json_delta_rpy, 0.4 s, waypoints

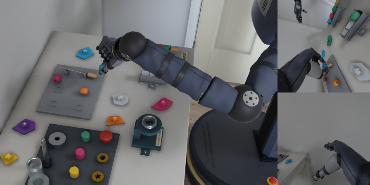R 543 -223 169, 47 64 -61, 88 -26 40, 96, tips 15 -12 123, 21 106 124, 4 106 125, -13 107 122, -28 104 102. L 638 261 75, 55 -4 -83, 9 100 1, 7, tips 15 -31 124, 15 -61 126, 7 -44 67, -10 -40 59, -21 -40 54. Camera 559 1165 866, -2 -71 -70, -100 -1 5

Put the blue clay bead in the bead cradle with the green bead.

{"right": {"position": {"x": -0.1, "y": -0.1, "z": 0.0}, "rotation": {"roll": 0.0, "pitch": 0.0, "yaw": -0.2}}, "left": {"position": {"x": -93.9, "y": -26.2, "z": 0.0}, "rotation": {"roll": -0.5, "pitch": 0.5, "yaw": -1.7}, "grip": 0.00, "thumb": {"thumb_x": 2.0, "thumb_y": -17.8, "thumb_z": -5.7}, "index": {"index_x": 2.6, "index_y": 17.9, "index_z": -6.1}, "middle": {"middle_x": 0.0, "middle_y": 0.0, "middle_z": -3.6}, "ring": {"ring_x": 0.0, "ring_y": -1.0, "ring_z": -2.3}, "little": {"little_x": -0.1, "little_y": -1.2, "little_z": -2.5}}}
